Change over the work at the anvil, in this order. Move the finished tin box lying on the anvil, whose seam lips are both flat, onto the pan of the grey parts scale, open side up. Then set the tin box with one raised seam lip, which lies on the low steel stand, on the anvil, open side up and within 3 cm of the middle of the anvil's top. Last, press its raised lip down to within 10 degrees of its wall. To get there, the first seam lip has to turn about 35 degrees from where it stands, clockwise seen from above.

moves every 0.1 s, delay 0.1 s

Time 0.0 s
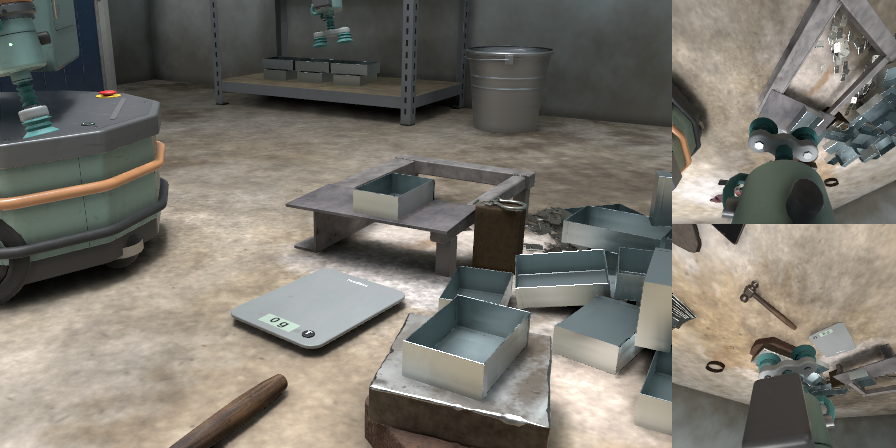C519 R430532416522597492460516590040e439423462 L499524590511597478595483473040e430432626

hold
R507502501499495500500
R519506501497488501500
R526509502495483501500
R528509502495482501500
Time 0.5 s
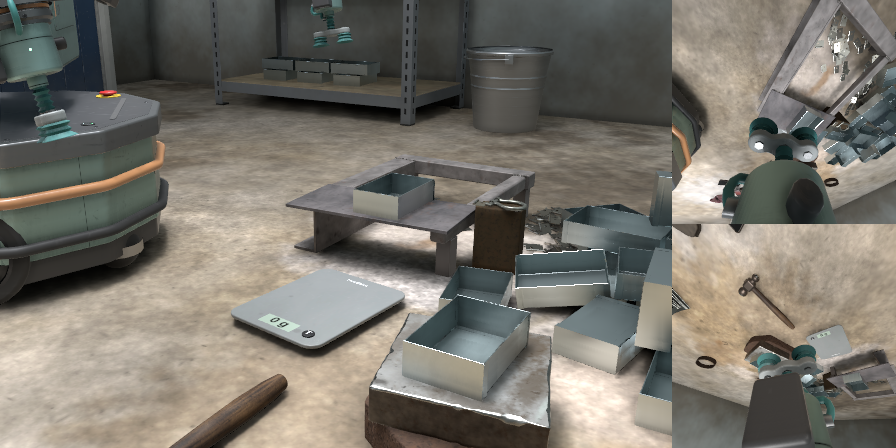C519 R435534417522597492449518584040e441424463 L499524590511597478595483473040e430432626

R528508502495482501500
R528509502495482501500
R528509502495482500500
R528509501494482500500
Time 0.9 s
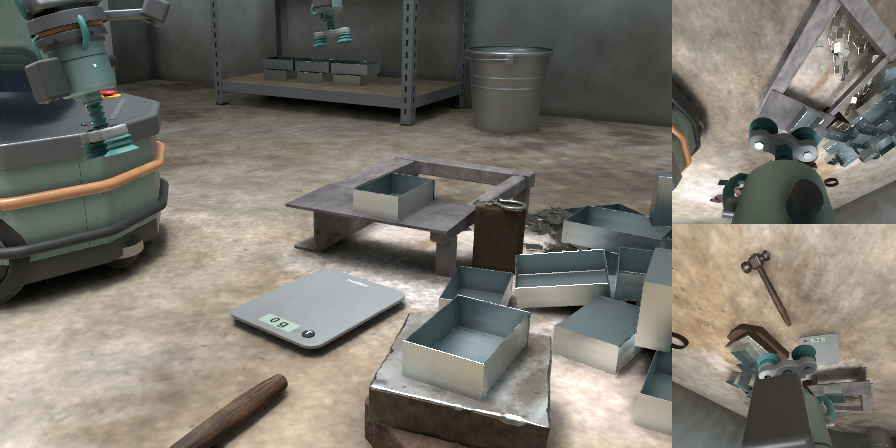C519 R447538417523597491429523566040e447428467 L499524590511597478595483473040e430432626

R528509501494482501500e515514511
R528509502495482501500e515514511
R528509502495482501500
R528508502495483501500
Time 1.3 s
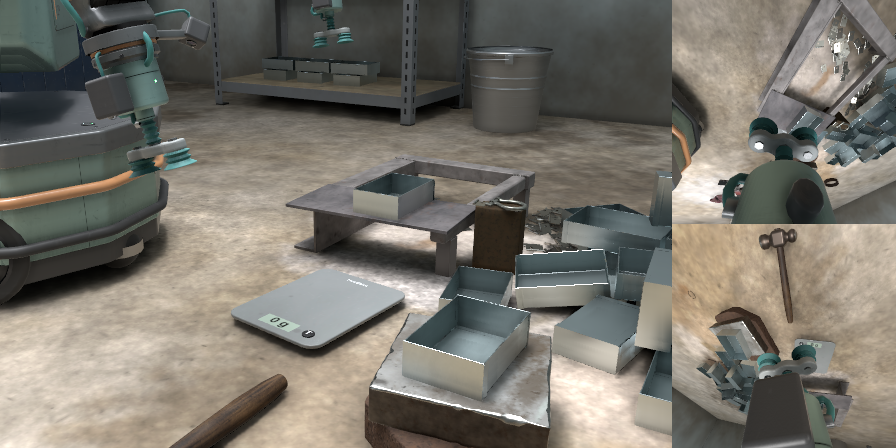C519 R459542418524596490413526542040e453434471 L499524590511597478595483473040e430432626

R528508502494483501500
R527509502494482501500
R527509502494482501500
R528509502495482501500
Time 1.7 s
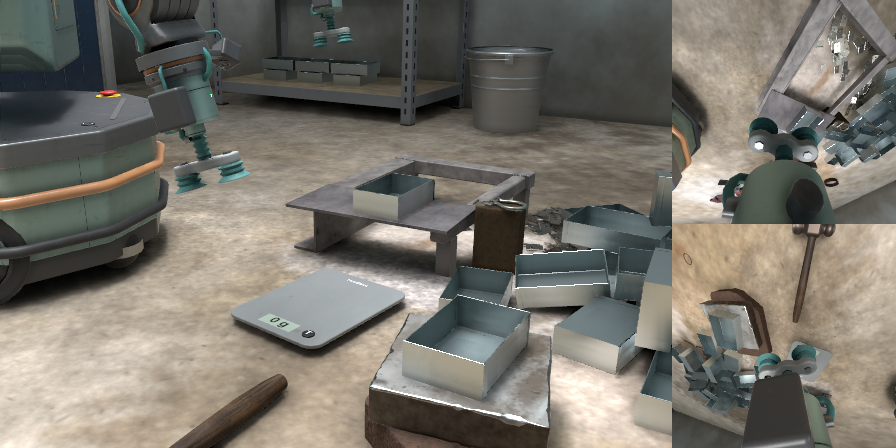C519 R471546419525596489405527516040e458439475 L499524590511597478595483473040e430432626

R528509502495482501500
R528509502494482502500
R528508502494482502500e511518510
R527508502494483501500
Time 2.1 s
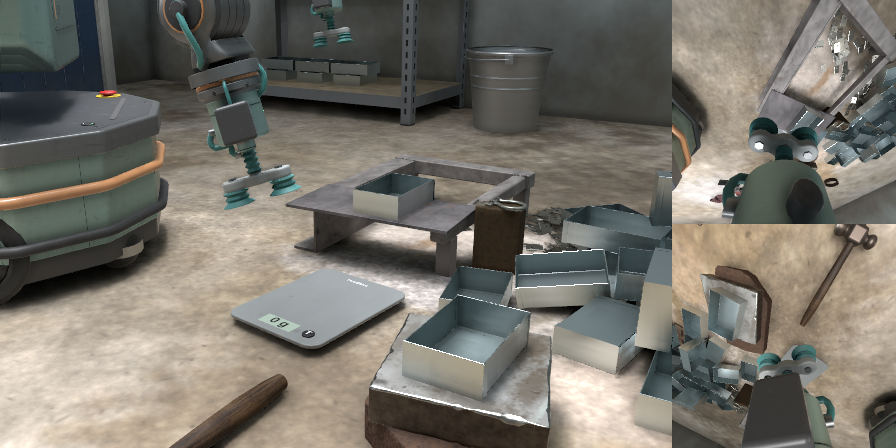C519 R483550419526596488404524488040e462445478 L499524590511597478595483473040e430432626

R527509502494483501500
R528509502494482501500
R528509502494482502500
R528509502494482502500
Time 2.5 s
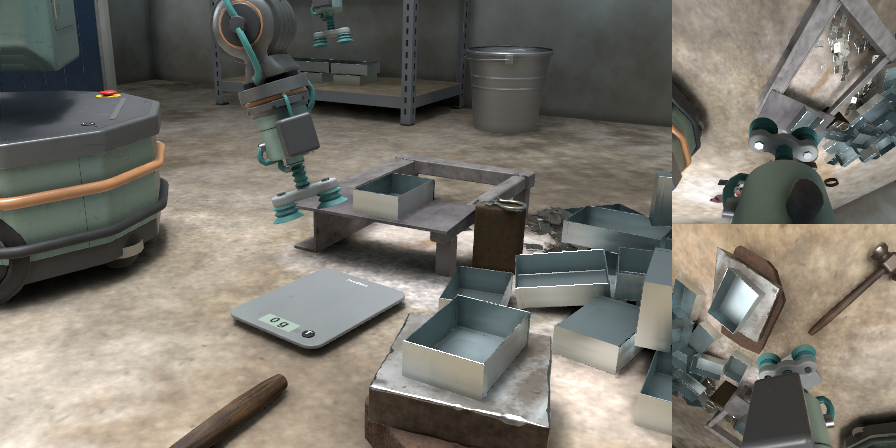C519 R495554420527595487410520461040e465453481 L499524590511597478595483473040e430432626

R528509502494483502500
R527509501494483501500
R528509501494482501500
R529510501494482502500e506524500
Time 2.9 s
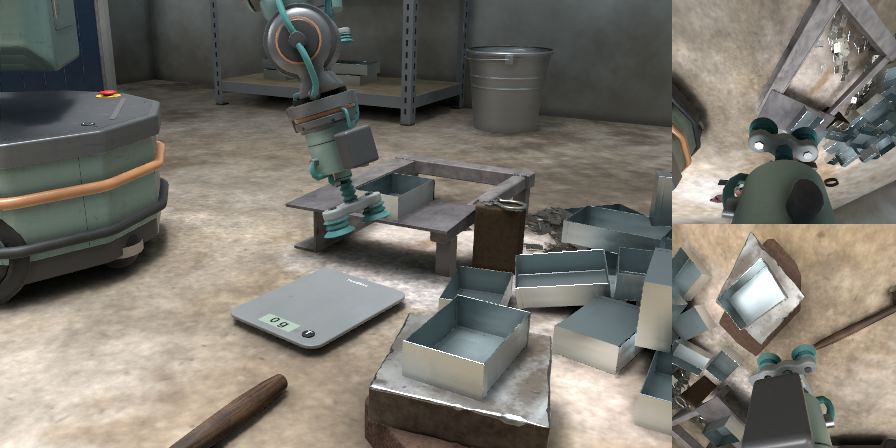C519 R507558420528595485423513438040e468460483 L499524590511597478595483473040e430432626

R533512499494483502500
R538515495495484502500
R539518490496488501500
R539519487497492500500
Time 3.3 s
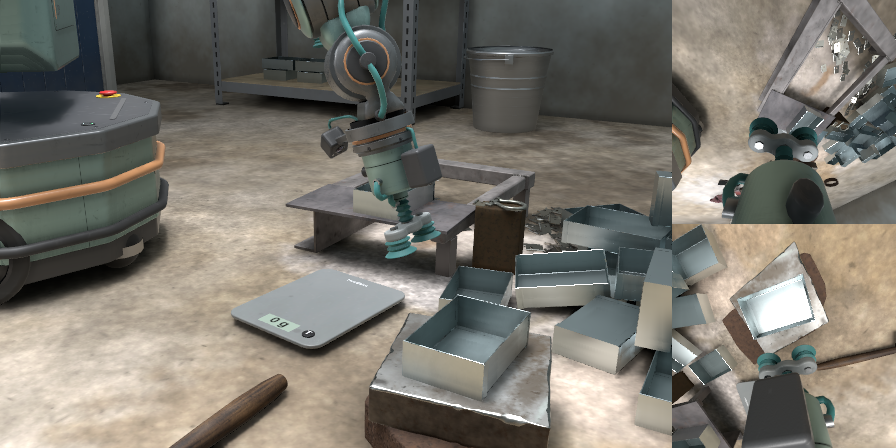C519 R522564419528595485440505420040e470471480 L499524590511597478595483473040e430432626

R528514488
R513506494
R503500498500500499500
hold
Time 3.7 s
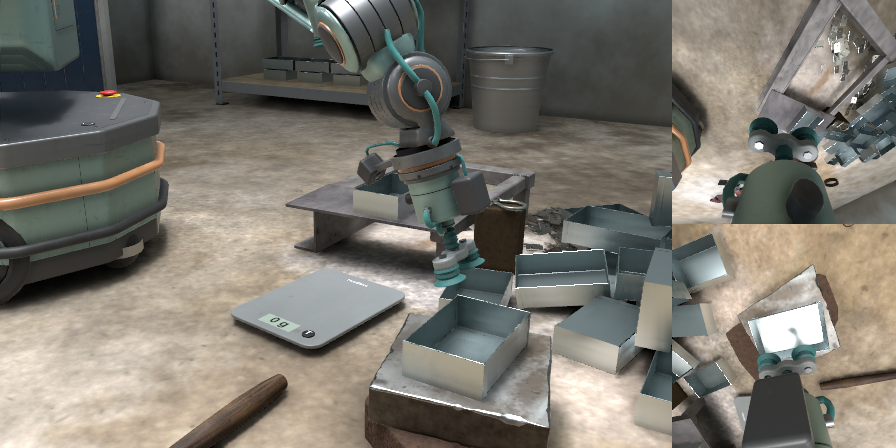C519 R531569416528595484445503417040e468482469 L499524590511597478595483473040e430432626

hold
hold
R502511496500500501500
R503524492501499503500
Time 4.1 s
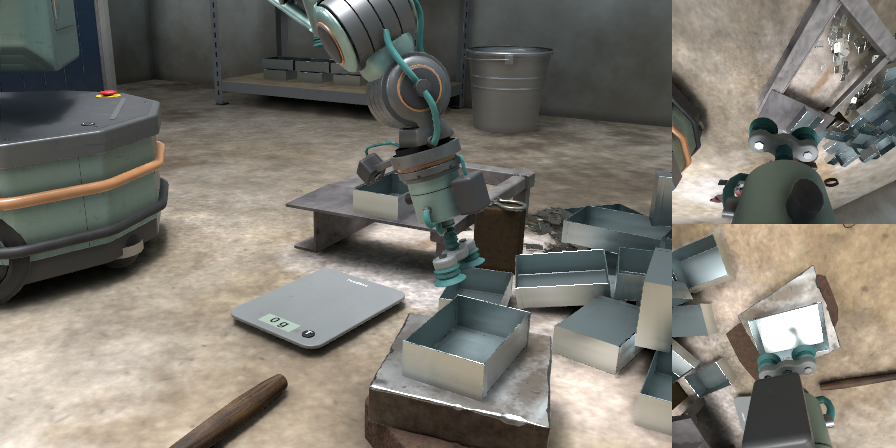C519 R531569415529595485445503417040e468482469 L499524590511597478595483473040e430432626

R503532491501499504500
R502529493501499502500
R498525497501500501500
R495521501501500501500
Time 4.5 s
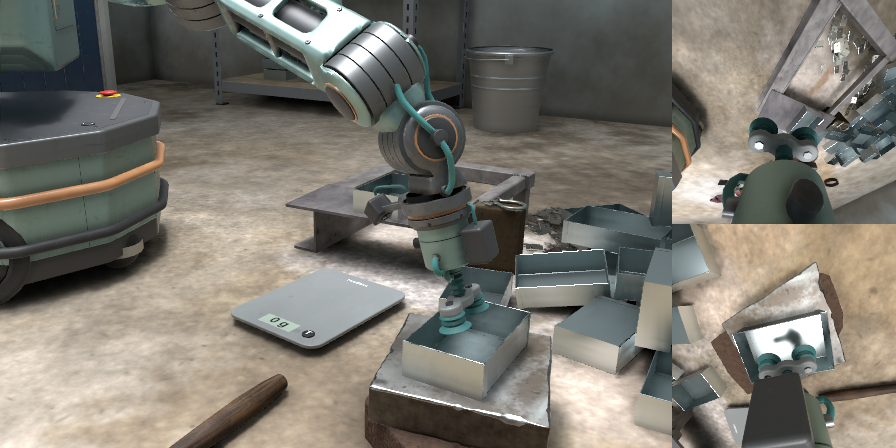C519 R532581412524596486446502416040e463496458 L499524590511597478595483473040e430432626

R495518504501500502500
R495517504
R496516503501500501500
R498513502501500500460
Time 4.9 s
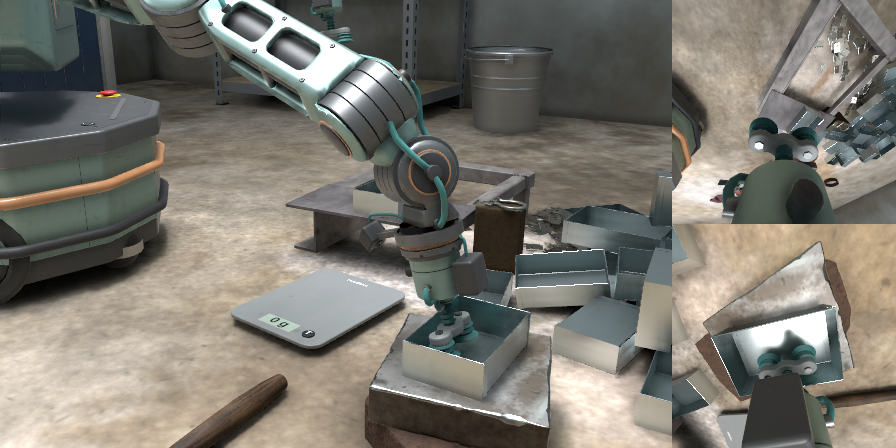C519 R530589413522597487445502416040e461503455 L499524590511597478595483473040e430432626

R499511500500500500500
R499510499e491516493
hold
hold
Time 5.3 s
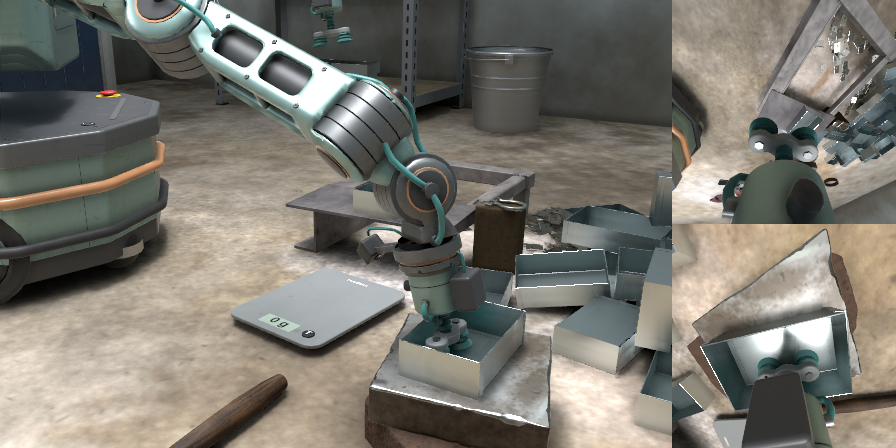C519 R530593413522597488446502416040e458509453 L499524590511597478595483473040e430432626

R500503500
R500501501
R499490502e515477513
R498476502e524458524
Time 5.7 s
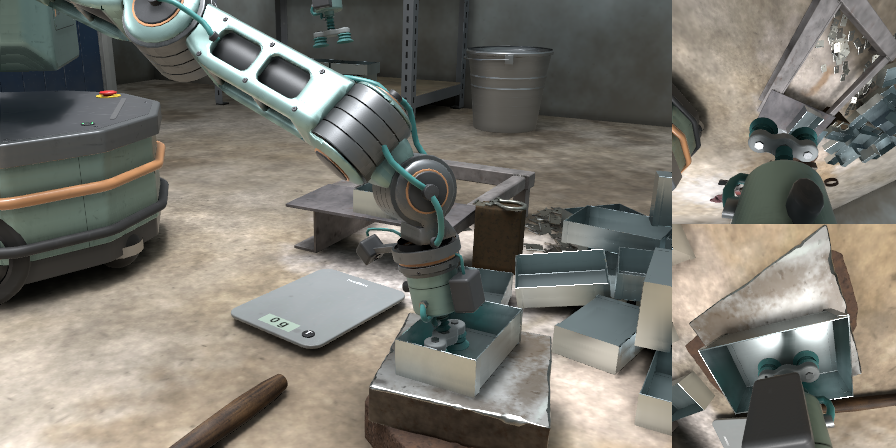C519 R529593414521597488446502416000e457509452 L499525590511597478595483473040e430432626

R498464500
R497465500
R498478500
hold
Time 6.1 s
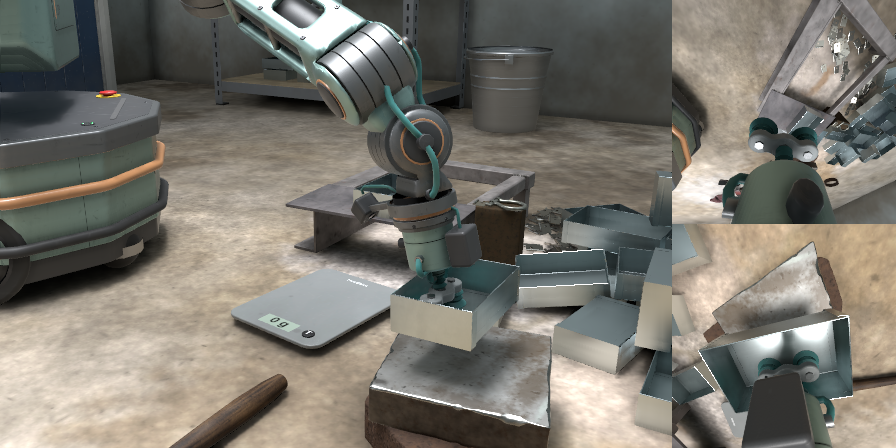C519 R528580414521597488445502416000e465493461 L499524590511597478595483473040e430432626

hold
hold
R501500500499500498500
hold
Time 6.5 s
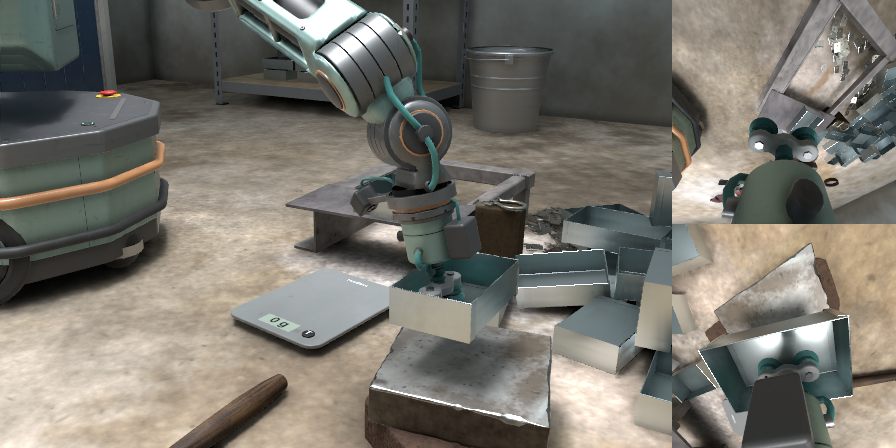C519 R528579414521597488445502416000e465491462 L499524590511597478595483473040e430432626

R497500510499500497500
R488500528499500496500
R481498542499500496500
R478498545499500497500
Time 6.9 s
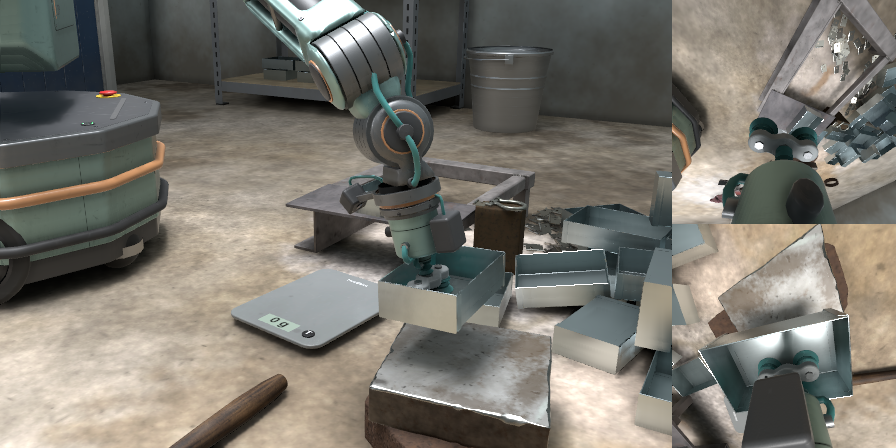C519 R525580422524596488446503416000e469486471 L499524590511597478595483473040e430432626

R478501545499500497500e507486554
R478503546
R478505546500500498500
R478507546
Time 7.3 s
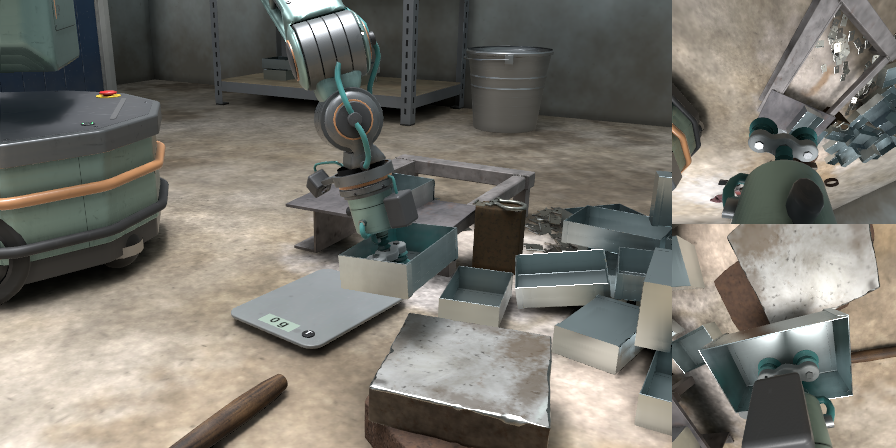C519 R515580442527595487446504416000e472479494 L499525590511597478595483473040e430432626

R478510545
R479512544500500500500e495500538
R480515544501500501500e494503535
R480517543502500502500e493505533
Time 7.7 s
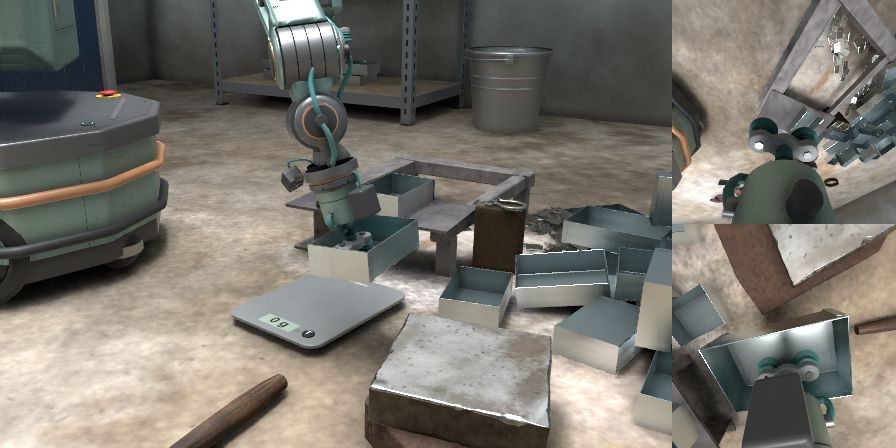C519 R506584461527596488446505416000e471476511 L499524590511597478595483473040e430432626

R481519541502500502500e493509530
R482522537501500502500e493513527
R484527529501500501500
R488530521
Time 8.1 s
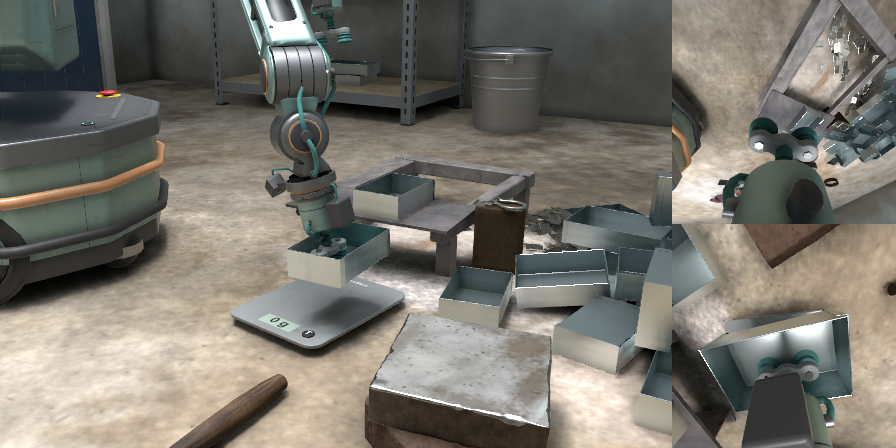C519 R498593478522597491446505416000e468480523 L499525590511597478595483473040e430432626

R492532513500500499500
R494532506
R496528502
R498520501
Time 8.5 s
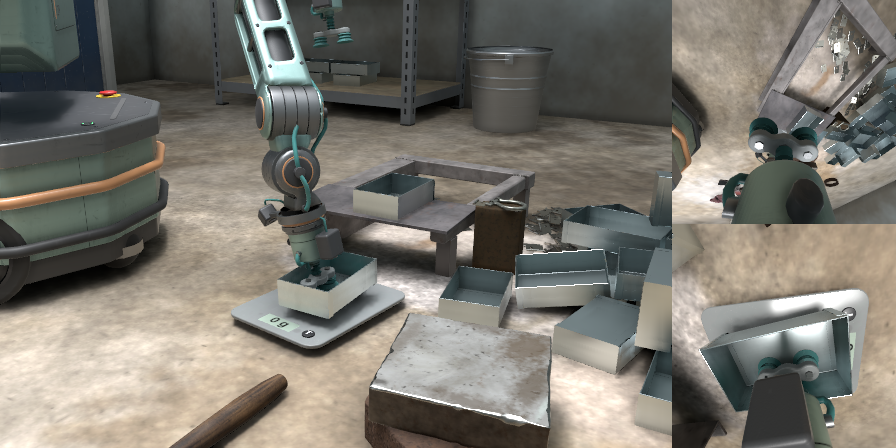C519 R494607482521597492445505416000e467489525 L499524590511597478595483473040e430432626

R500512500
R500506500
hold
hold
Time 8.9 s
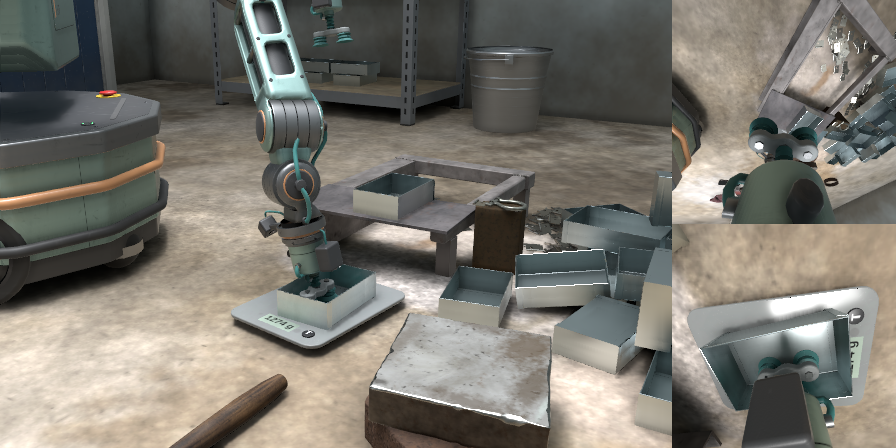C519 R494610482521597491445504416000e467493525 L499524590511597478595483473040e430432626

hold
R500505500501500499530
hold
hold
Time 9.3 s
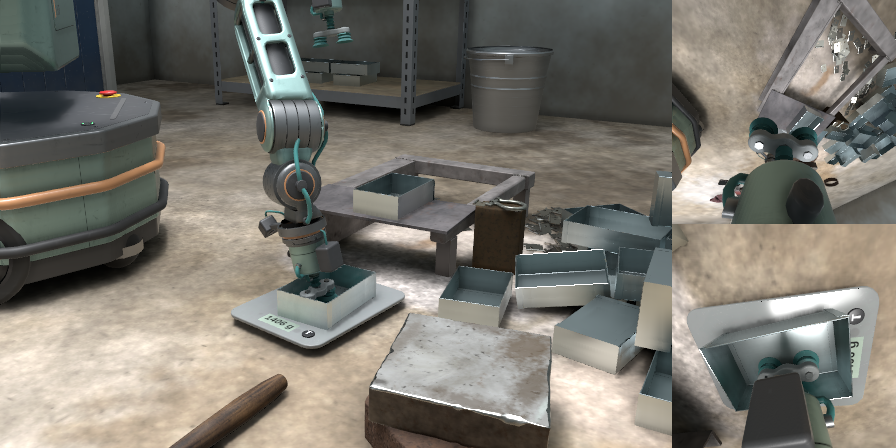C519 R494610482520598491445504416000e467493524 L499524590511597478595483473040e430432626

hold
hold
hold
hold
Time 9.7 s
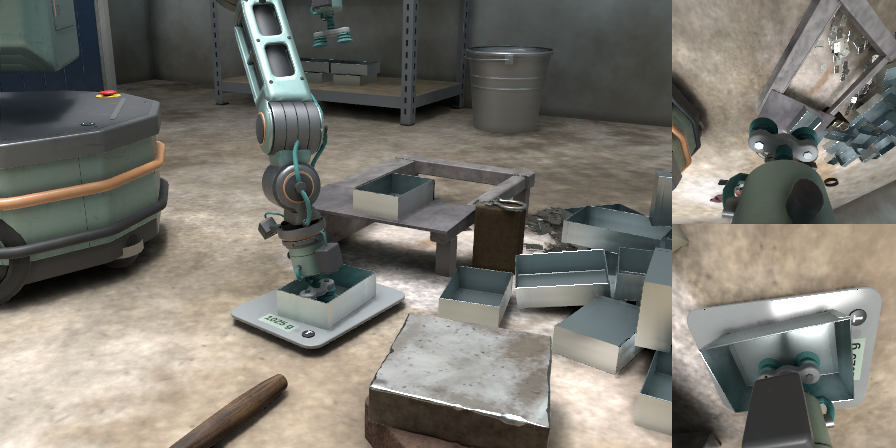C519 R494611482521597492446505416040e467493524 L499524590511597478595483473040e430432626

hold
hold
R499502500
R499496500
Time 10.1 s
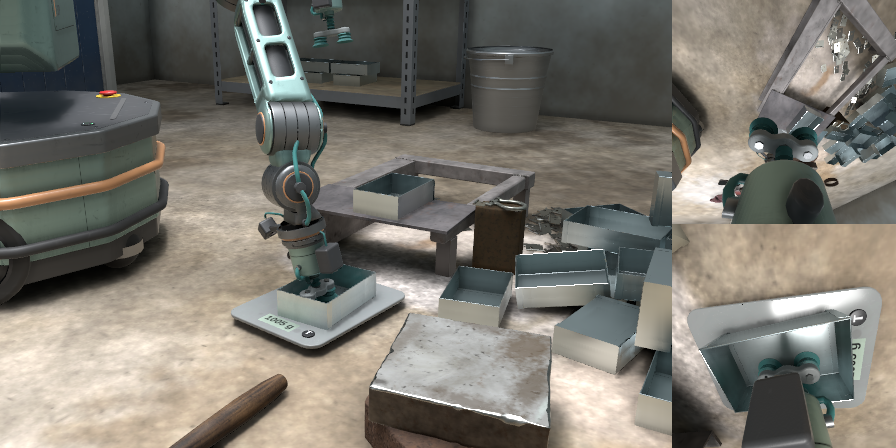C519 R494611482521597492446505416040e467493524 L499524590511597478595483473040e430432626

R500487500e499489506
R501476500e499481507
R503467499e499474507
R506462502e500465501
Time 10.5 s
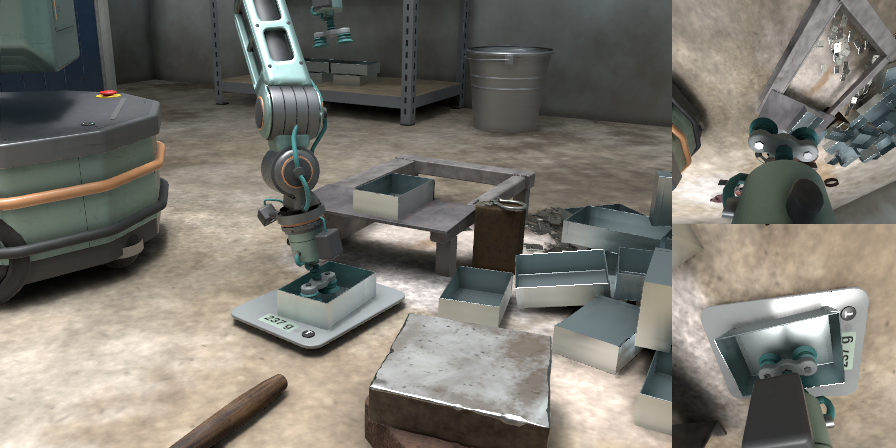C519 R494604483522597492446505416040e467489526 L499525590511597478595483473040e430432626

R511460509501500500500e499460499
R516459515502500499500e496459501
R518460520502500499500e494457499
R520461523502500498500e492459500
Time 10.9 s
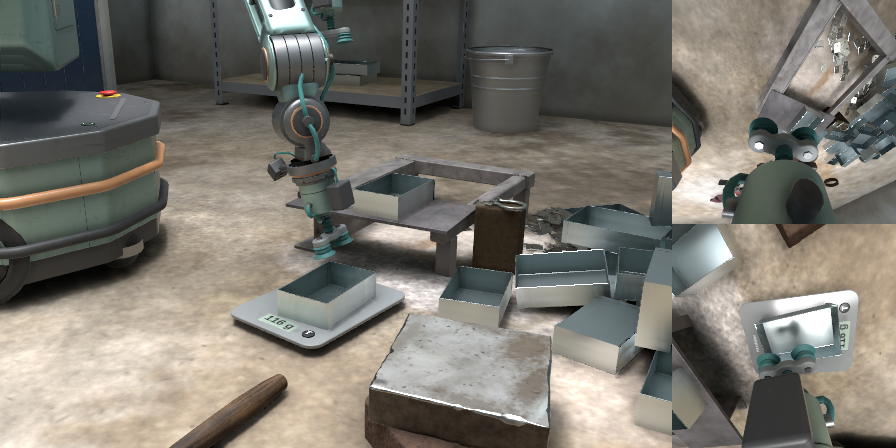C519 R500587487523597494445507416040e466473527 L499525590511597478595483473040e430432626

R521461525503500498500e491460497
R521464528503500498500e490464497
R521467531503499498500e491468494
R520473536504499498500e491476499
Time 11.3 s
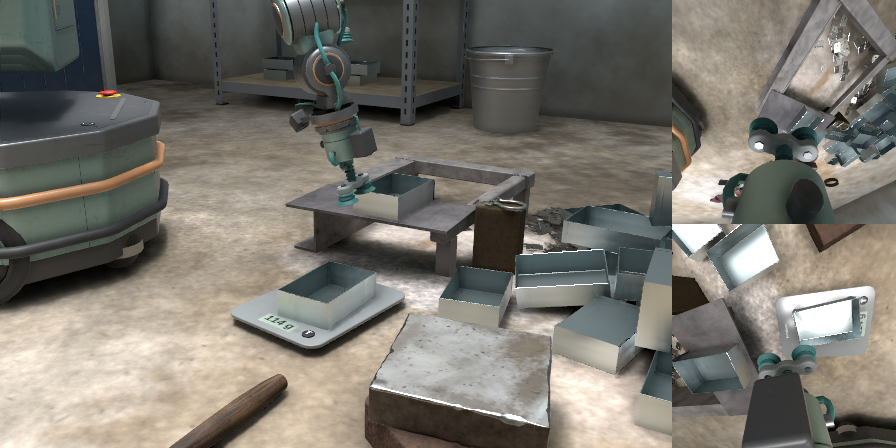C519 R509571499526597497446512417040e462456526 L499524590511597478595483473040e430432626

R520481540505500497500e493484500
R519489544505500496500e496491500
R517495545505499496500
R516501544504499497500e500506507
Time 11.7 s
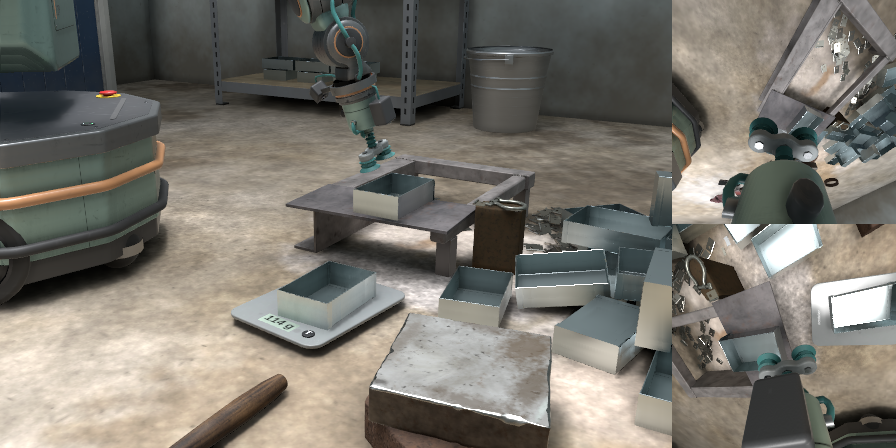C519 R517563516530595504447520418040e459448525 L499524590511597478595483473040e430432626

R515508542e503512505
R511508531e503511504
R505504514
R502501503
